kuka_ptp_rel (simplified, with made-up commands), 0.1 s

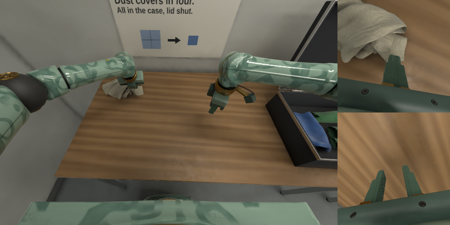R joints 91 44 -94 109 106 -97 29, 476 -185 124, 11 1 -99, -92 38 -10, 33. L joints 84 25 -94 69 80 -74 81, 659 180 71, 42 5 -90, 12 -99 0, 0. Torso joints 321. Base. Head 0 54. Camera 146 0 547, 58 0 -81, 0 -100 0

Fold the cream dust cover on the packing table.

R: PTP_REL {A1 -0.02, A2 0.02, A3 0.01, A4 -0.03, A5 0.00, A6 0.02, A7 -0.05}
L: PTP_REL {A1 -0.75, A2 -1.44, A3 0.76, A4 -3.93, A5 1.65, A6 1.79, A7 -6.77}
L: GRIP(0.9)
